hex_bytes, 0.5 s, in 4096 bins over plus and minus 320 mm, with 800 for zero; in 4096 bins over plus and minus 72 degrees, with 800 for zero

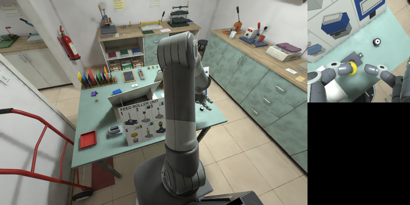R 318 712 606, 16 95 26, 92 -5 -38, 26, tips 0 -27 157, 30 120 161, 0 22 159, -30 120 161. Base. Head -20 50. Camera 865, 0 76 64, 100 0 0

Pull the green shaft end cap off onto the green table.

79679681180B7F37E1D558008078068008027FD80080780A8008027FD800800800800800
